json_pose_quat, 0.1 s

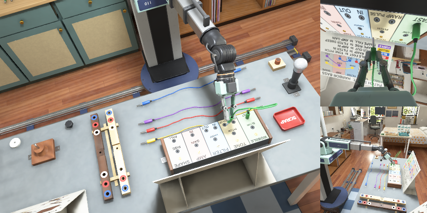R 878 65 945, 73 -15 -67, 0 98 -22, 13. Base. Camera 1392 -210 1903, -56 3 -83, 26 96 -14
{"arm": {"position": [0.878, 0.065, 0.945], "rotation": [0.397, -0.041, 0.911, -0.100], "gripper": 0.013}, "base": [0.000, 0.000, 0.000]}

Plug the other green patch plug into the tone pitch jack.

{"arm": {"position": [0.891, 0.073, 0.935], "rotation": [0.443, -0.011, 0.896, -0.023], "gripper": 0.000}}
